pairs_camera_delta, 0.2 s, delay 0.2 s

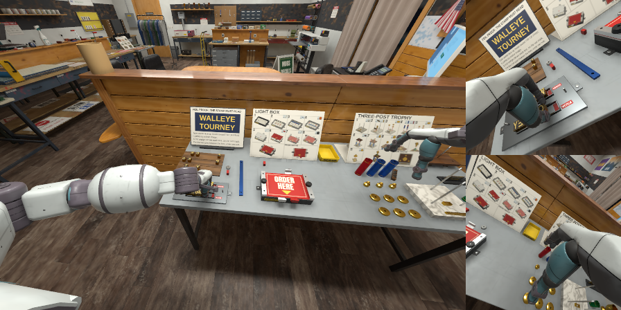R 625 19 570, 0 74 67, 12 -66 74, 119, tips 21 -14 152, 30 130 154, 6 130 155. L -125 177 760, 0 75 67, -10 66 -74, 8, tips 21 -38 153, 23 -77 155, 9 -56 79. Base. Head 7 42. Camera 687, 0 -74 -67

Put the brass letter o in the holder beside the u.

R: position x=+0 y=+0 z=+0 thumb thumb_x=+0 thumb_y=+0 thumb_z=+0 index index_x=+0 index_y=+0 index_z=+0 middle middle_x=+0 middle_y=+0 middle_z=+0 | L: position x=-2 y=+6 z=+5 grip=-8 thumb thumb_x=+4 thumb_y=-15 thumb_z=-4 index index_x=+3 index_y=+15 index_z=-5 middle middle_x=+0 middle_y=+1 middle_z=+1 | base forward=+0 left=+0 turn_left=+0.0
